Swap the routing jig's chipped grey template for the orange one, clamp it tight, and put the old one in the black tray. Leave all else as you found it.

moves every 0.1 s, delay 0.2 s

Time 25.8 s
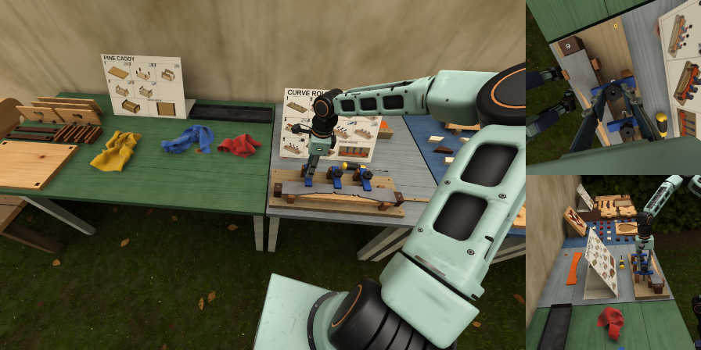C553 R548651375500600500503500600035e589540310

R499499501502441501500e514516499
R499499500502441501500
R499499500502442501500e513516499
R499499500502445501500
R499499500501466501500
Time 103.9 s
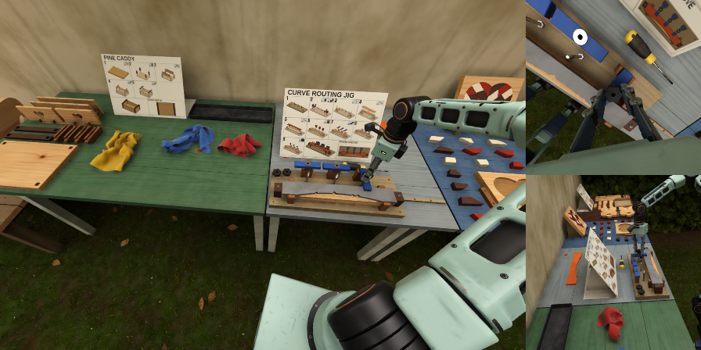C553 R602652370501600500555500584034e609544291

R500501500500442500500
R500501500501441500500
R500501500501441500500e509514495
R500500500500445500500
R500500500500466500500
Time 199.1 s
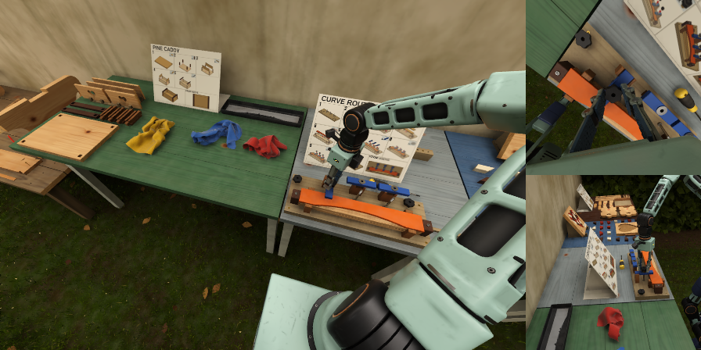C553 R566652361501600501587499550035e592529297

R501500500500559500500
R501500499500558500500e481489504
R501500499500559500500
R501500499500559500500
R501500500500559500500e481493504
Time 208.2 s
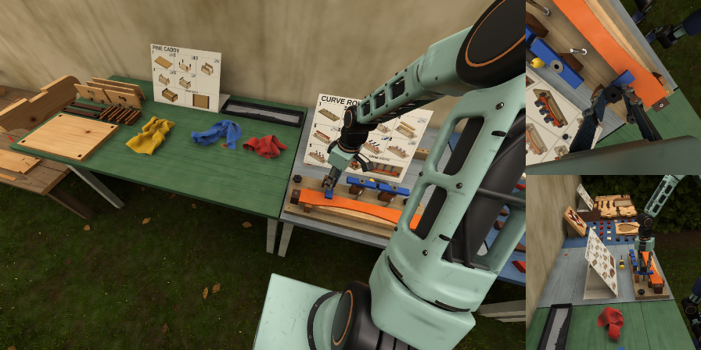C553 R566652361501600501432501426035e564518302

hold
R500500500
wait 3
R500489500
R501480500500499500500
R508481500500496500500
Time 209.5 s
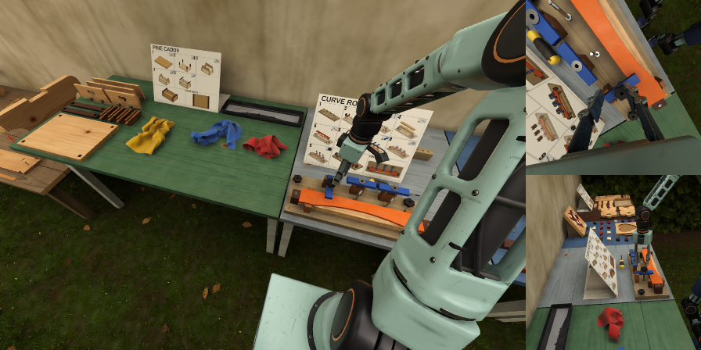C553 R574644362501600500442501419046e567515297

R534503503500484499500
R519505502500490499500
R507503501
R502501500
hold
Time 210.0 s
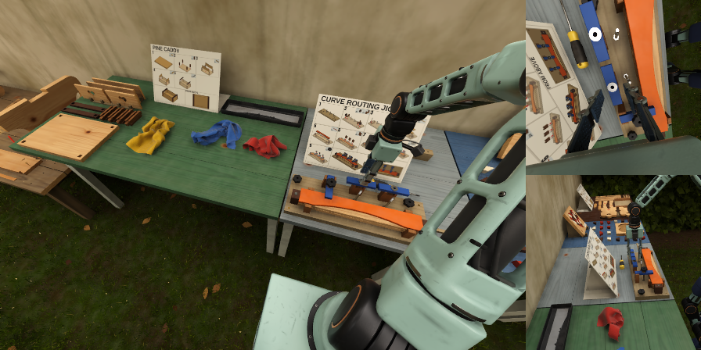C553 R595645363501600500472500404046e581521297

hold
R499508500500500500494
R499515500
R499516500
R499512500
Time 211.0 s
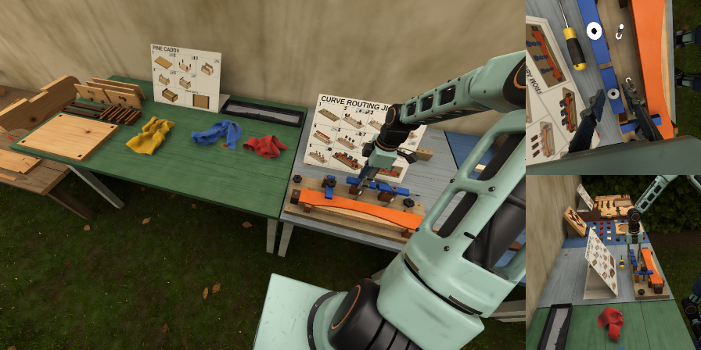C553 R595654363501600500473500404040e582525300

hold
R500500500500500500474
hold
hold
hold
hold
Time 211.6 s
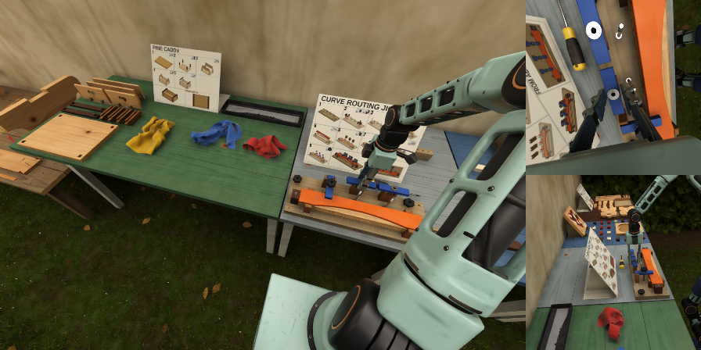C553 R595654363501600500473500404028e582525300

hold
hold
hold
R500492500
R500485500500499500500
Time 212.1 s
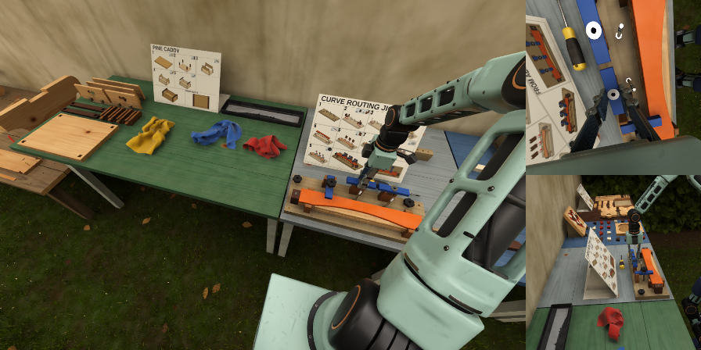C553 R595654363501600500473500404025e582525300

R500482498500493500500
R499484496500484500500
R498491493500472500500e508496487
R498497491500461500500
R498500490499455501500
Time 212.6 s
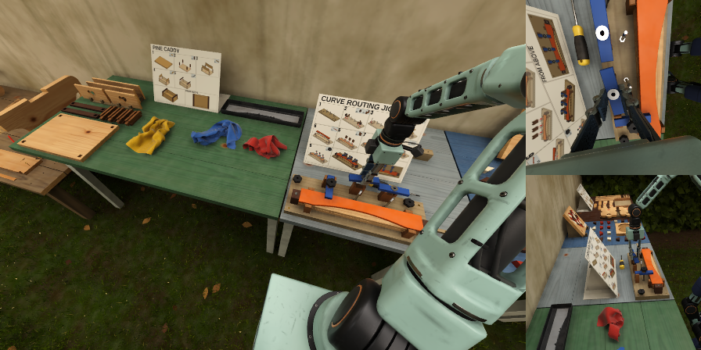C553 R595647362501600501491501400025e581521296

R497500490499453501500
R497500489500452500500
R497500489500452500500e514501486
R497500490500456500500e514503487
R498501492500463500500e512503490
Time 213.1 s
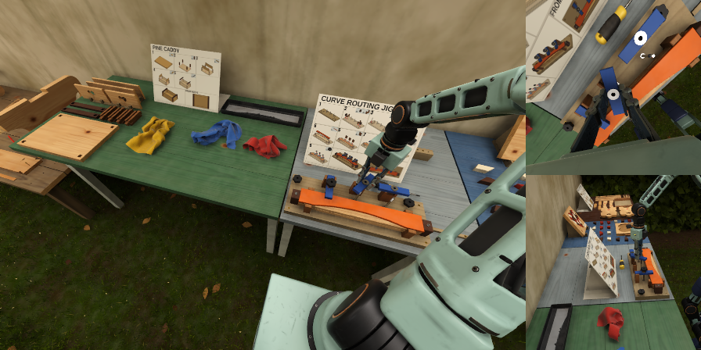C553 R593646356501600500577499436025e589521288

R498505494499476500500
R499509497499487500500
R500507499500494500500
hold
hold
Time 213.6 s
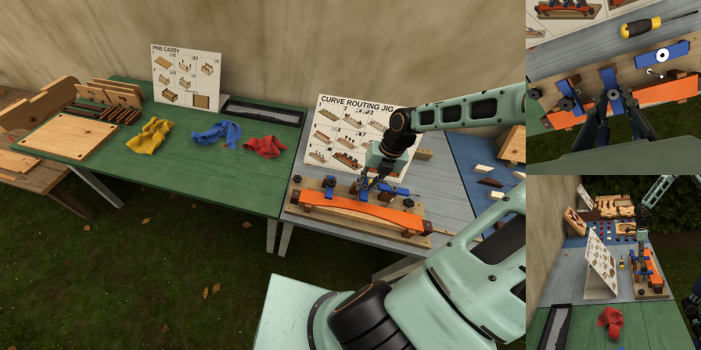C553 R593649353502600500596498472025e593523286

hold
hold
R499502500
R498504501500499500500
R499505501
R500505500
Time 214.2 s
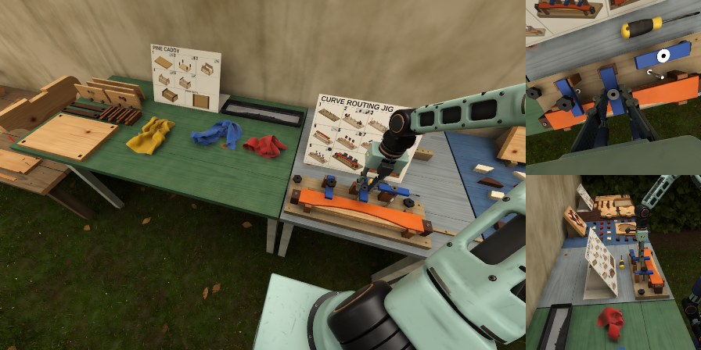C553 R592650353502600500596499472025e593524287

R500505500
R500505500
R500505500
R500506500
R500506500
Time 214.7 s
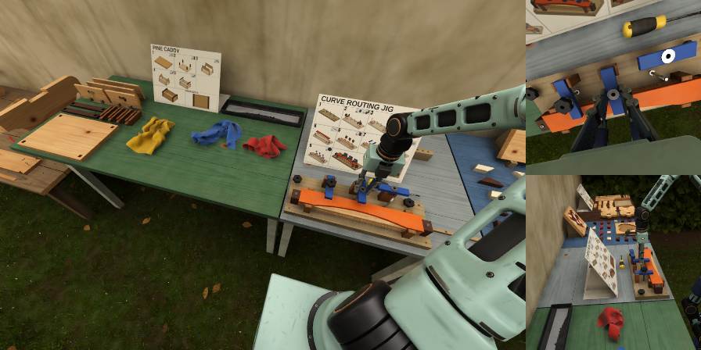C553 R592653353502600500596498473025e594525288

R500505500
R499505500
R500505500
R500505500
R500505500
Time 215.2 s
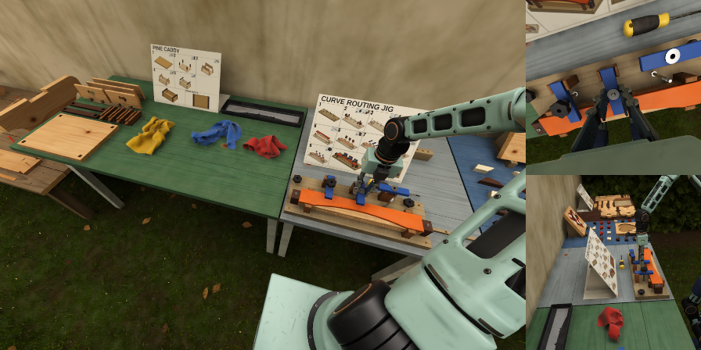C553 R592656353501600500596499473025e595526290

hold
R500500500
hold
hold
hold
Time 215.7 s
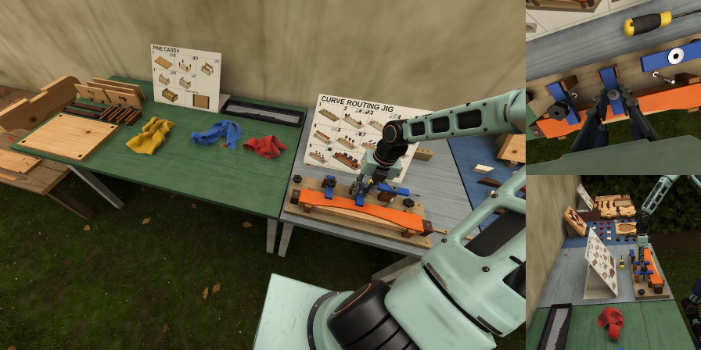C553 R592657353502600500596499473025e595527290

R500500500
hold
R500500500500500500521
hold
hold
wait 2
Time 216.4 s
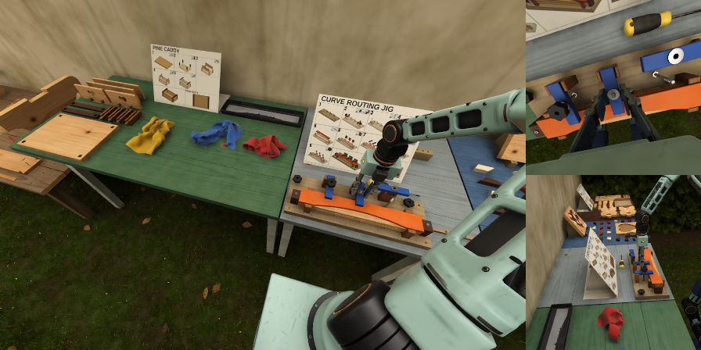C553 R592657353502600500596499473043e595527290

hold
R500491500
R499481500500499500500
R495472502500496500500
R489469505500491500500
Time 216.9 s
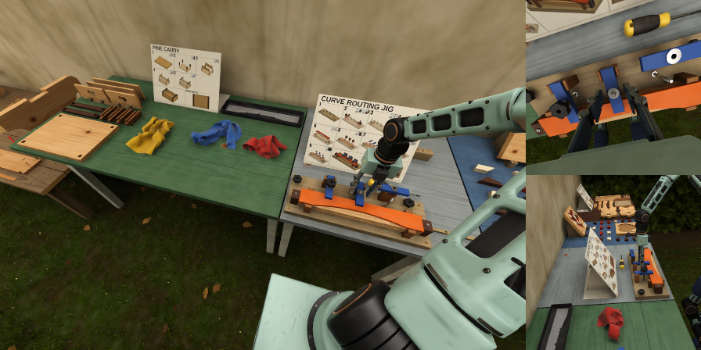C553 R592653353502600500596498474046e593525288

R478477511500481500500
R466489515499472500500
R456497520499464500500e500510517
R451500522500459500500
R449500523500457501500
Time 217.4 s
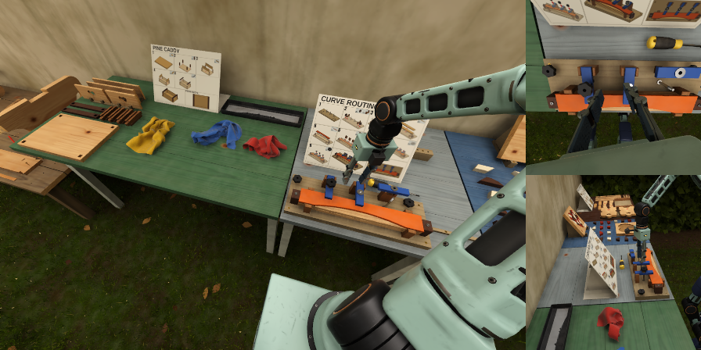C553 R578643360502600500599498515046e590523290

R448500523500457500500
R448500523500457500500
R450501522500459500500e493521529
R458505519501465501500
R466512516501472501500
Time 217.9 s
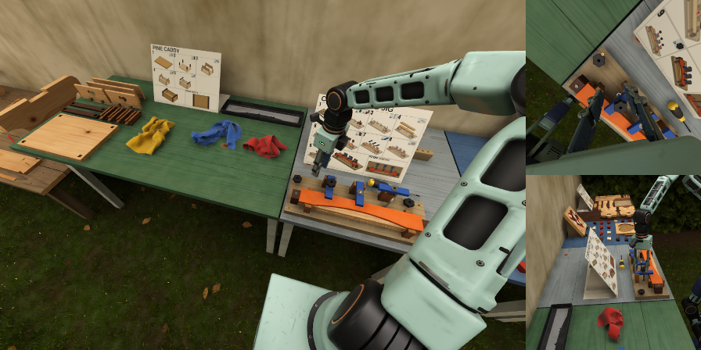C553 R549643373502600500556499583046e586533305

R478521510501482500500
R488529506500490500500
R496528502
R500522500501499501500
R500512499
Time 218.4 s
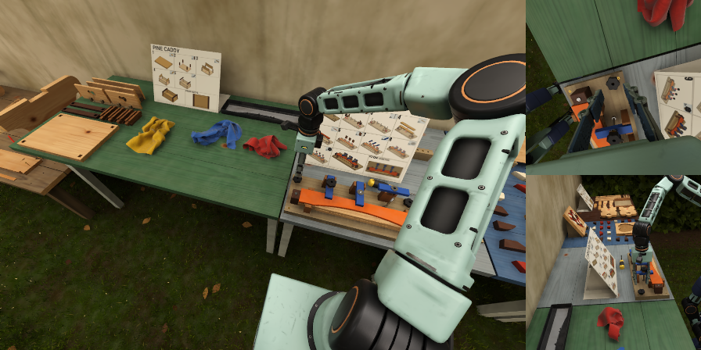C553 R538655378501600500528500596046e583543316

hold
hold
hold
R500508500e501507504
R500517500500501500500e501511506
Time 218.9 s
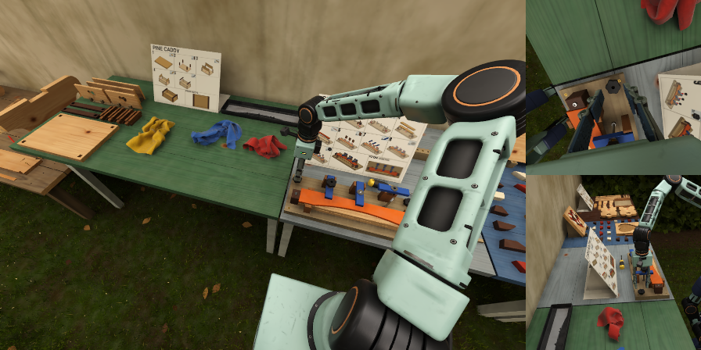C553 R538658378501600501527499596046e583544317

R500519501e500511507
R500515500e499509506
R500513500
R500512500
R500507500
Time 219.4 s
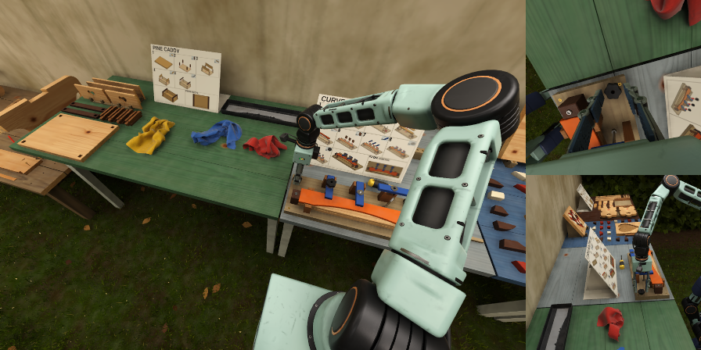C553 R538666378501600501528499596046e583548319

hold
hold
R500500500500500500478
hold
hold
hold
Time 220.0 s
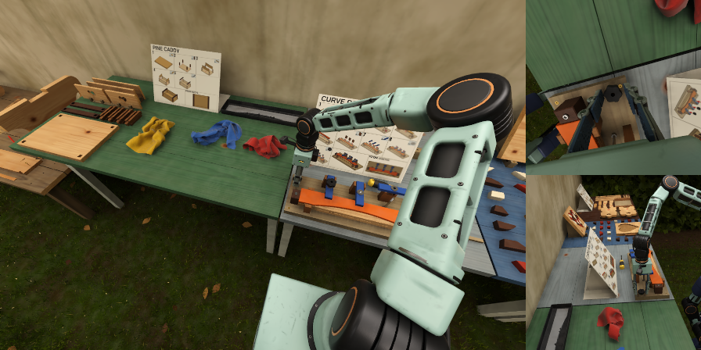C553 R538668378501600501528499596043e583550320

hold
hold
hold
hold
R500496500
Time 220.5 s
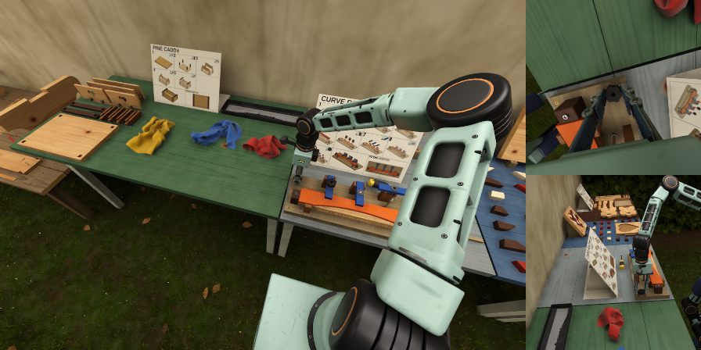C553 R538668378501600501528499596034e583550320

R500490500
R500483500
R500476499
R502462499500499500500
R505452498500496500500e505478482
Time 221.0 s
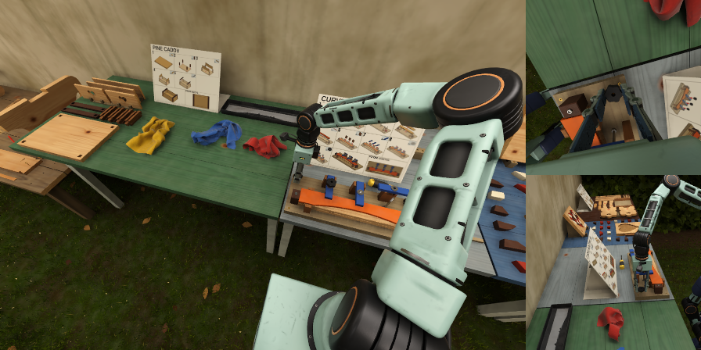C553 R538663378501600501528499596034e583547319

R515459493499488500500e513484479
R528474488499479500500e521490476
R542488482499469500500e531497471
R552496477500462499500e538502466
R556500475500458500500
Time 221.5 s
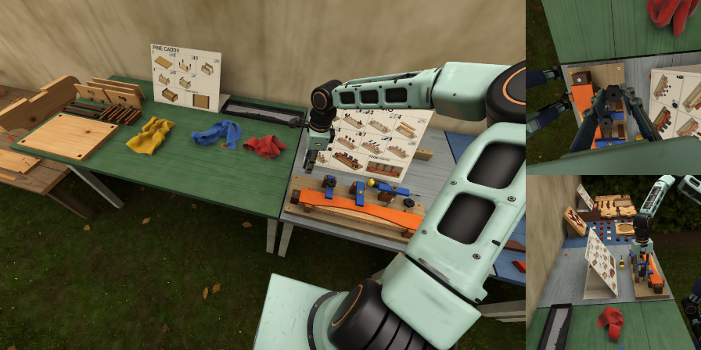C553 R547644374501600501504499600034e589538308

R557501475499457500500
R556501475499457499500
R554501475500458499500e530513461
R547501478500464500500e525514465
R539504483499470500500e518512473
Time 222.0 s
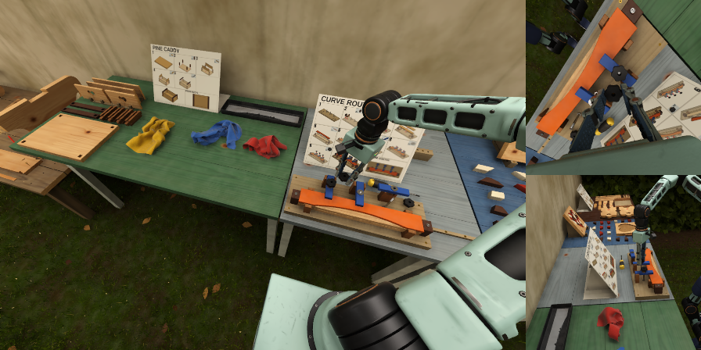C553 R581644358501600501426500567034e612542283

R524510490499481499500e511511487
R511515495500490499500e507510497
R503511498
hold
R500500500
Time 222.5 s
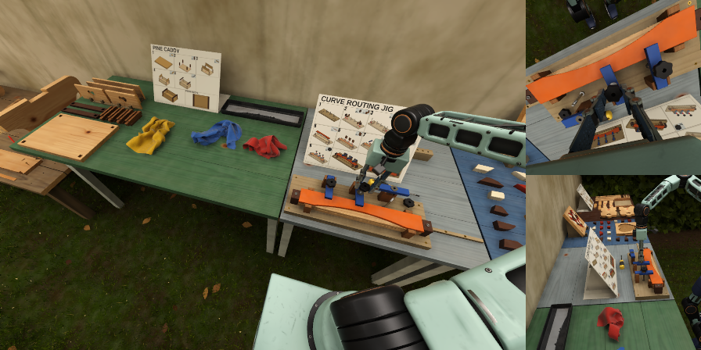C553 R593649353501600500408501540034e618548275

hold
hold
R499502500
R499503501
R499504501
R500504500
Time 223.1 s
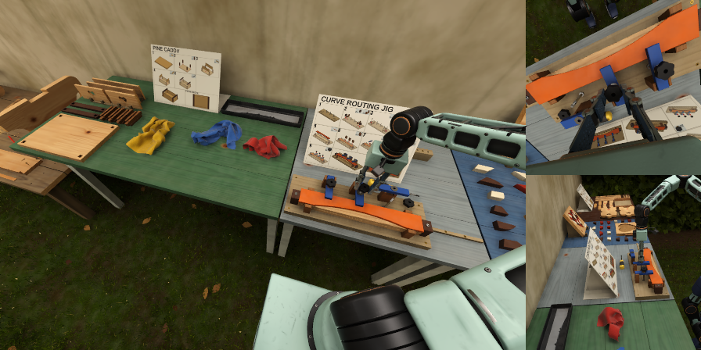C553 R592650353501600500408501540034e618548276

R500504500
R500504500
hold
hold
R501501500500506500500
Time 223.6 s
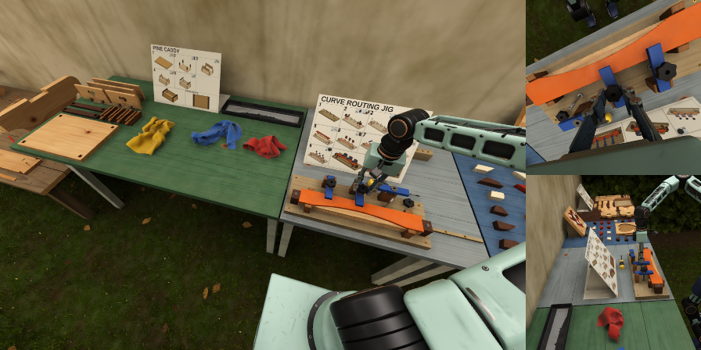C553 R592652353501600500408501540034e619549276

R501501500500515500500
R501501500500533500500e495492502
R500502500500550500500
R501502500500557500500e489485505
R501502500500558500500
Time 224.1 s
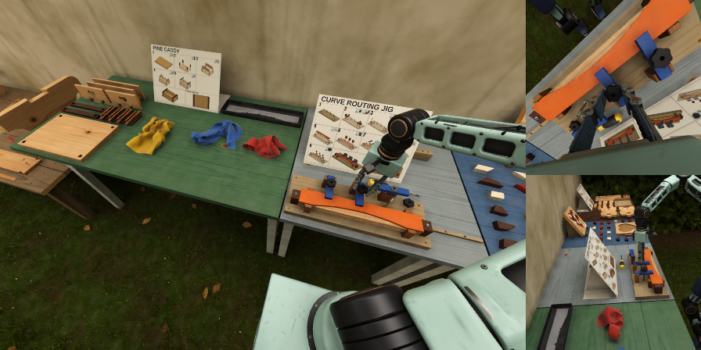C553 R592652353501600500437500578034e616545278

R501502500500558500500e487484506
R501502500500559500500
R501502500500558500500e485484507
R501502500500559500500
R501502500500558500500e484485507
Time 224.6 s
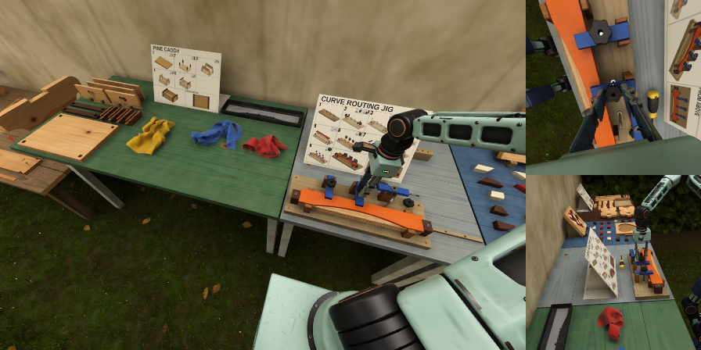C553 R592651353501600500531499595034e610537280

R501502500500558500500
R501502500500559500500
R501502500500559500500e482487508
R501502500500558500500
R501502500500558500500
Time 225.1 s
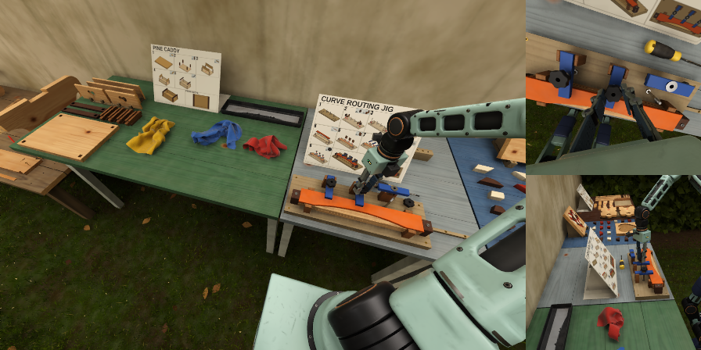C553 R592651353501600500600499503034e599527285

R501502500500559500500e482490509
R501502500500558500500
R501502500500558500500
R501502500500558500500e483493508
R501502500500559500500
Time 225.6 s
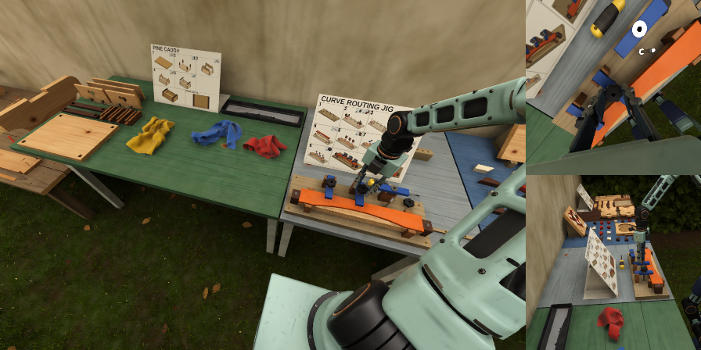C553 R592651353501600500557499418034e590522289

R501502500500559500500
R501502500500558500500e484495508
R501502500500558500500
R501502500500558500500
R501501500500554500500
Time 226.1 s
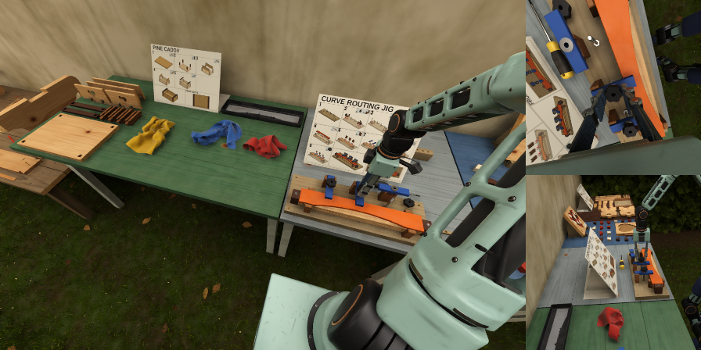C553 R592651353501600500452500412034e581519293

R501501500500533500500e492499504
R501501500500512500500
hold
hold
R501501500500493500512
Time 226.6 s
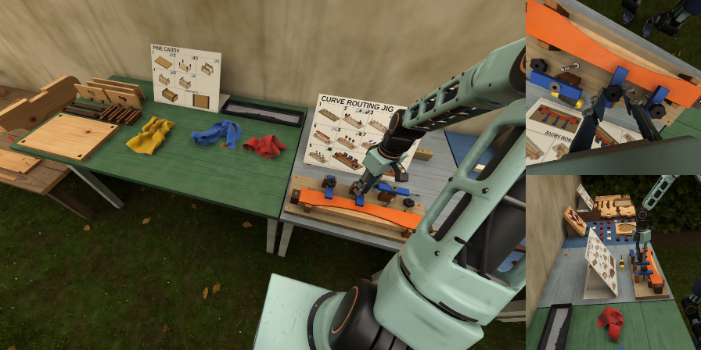C553 R592651353500600500409500458034e574517296

R501501500500484500500
R501501500500466500500
R499501500500449500500e516503493
R499500500500443500500
R500500500500442500500
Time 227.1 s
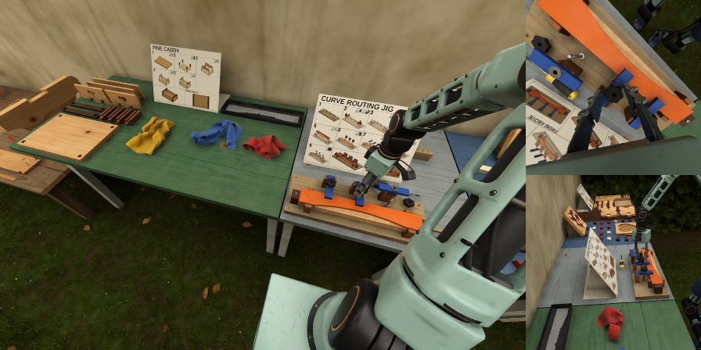C553 R592651353501600500439501420046e578518294

R500501500500442500500e519506491
R500501500500442500500
R500500500500442500500
R500500500500441500500e520509491
R500500500500441500500
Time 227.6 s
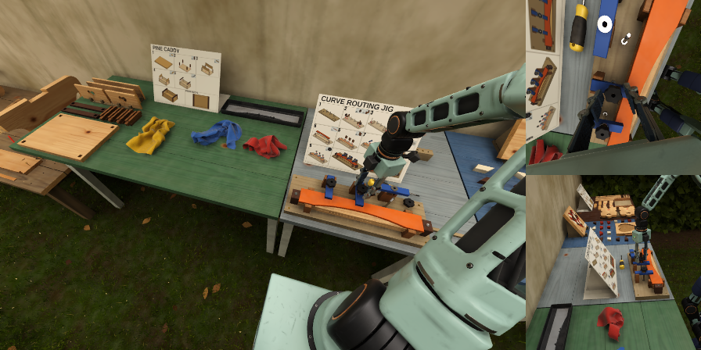C553 R592651353502600500534500406046e586521291

R500500500500442500500
R500500500500442500500e520512492
R500501500499442500500
R500501500500442500500
R499500501500442500500e520516491
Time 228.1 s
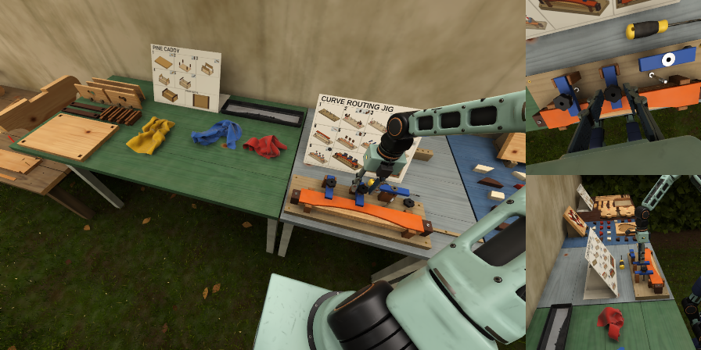C553 R592652353502600500600498502046e598527285

R500500500500442500500
R501500500500441500500
R500500500500441500500e517517493
R499501500500442500500
R500501500500442500500
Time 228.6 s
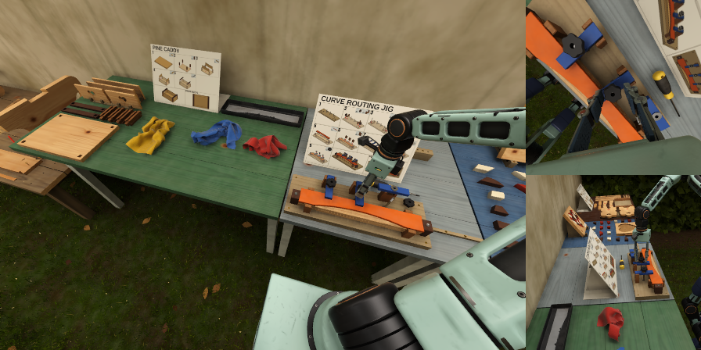C553 R592651353501600500552499585046e607534281

R500500500500441500500e515519494
R500500500500441500500
R500500500500441500500e513518496
R500500500500442499500
R500501500500446499500e510516496
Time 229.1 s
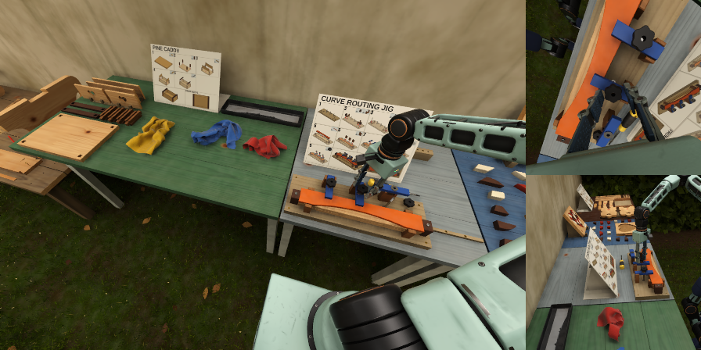C553 R592652353501600500446500584046e615543278

R500501500500467500500
R500500500500489500500
hold
hold
R500501500500506500474
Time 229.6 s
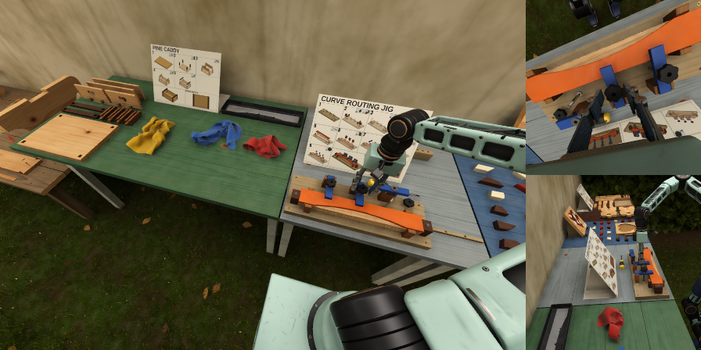C553 R592652353501600500407501536046e619550276

R500501500500516501500
R500500500500534501500
R500499500500550500500e491486503
R500499500500557500500
R500499500500558500500e488483505
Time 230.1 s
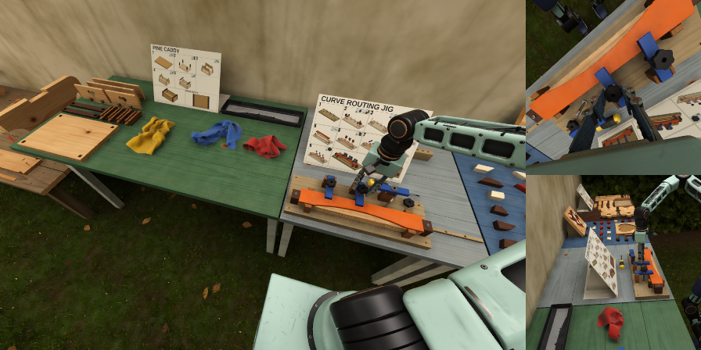C553 R592652353501600500434501575035e617546277

R500499500500558500500
R500499500500559500500e486482506
R500499500500559500500
R500499500500559500500
R500499501499558500500e484485508
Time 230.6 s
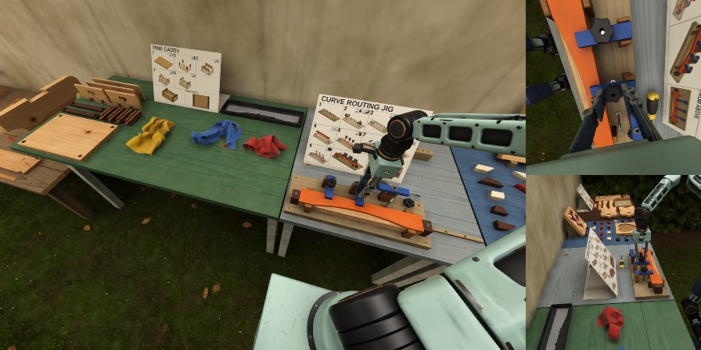C553 R592652353501600501528499596034e611538280

R500499501500558500500
R500499501500558500500
R500499501500559500500e483487508
R501499501500559500500
R501499501500558500500
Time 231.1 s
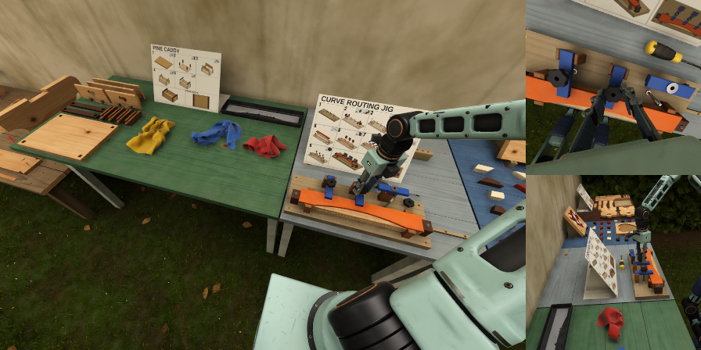C553 R592652353502600500599498517034e601529284

R501499501500559500500
R501499501500559501500e483491507
R501499501500558500500
R501499500500558500500e483492507
R501499500501559500500
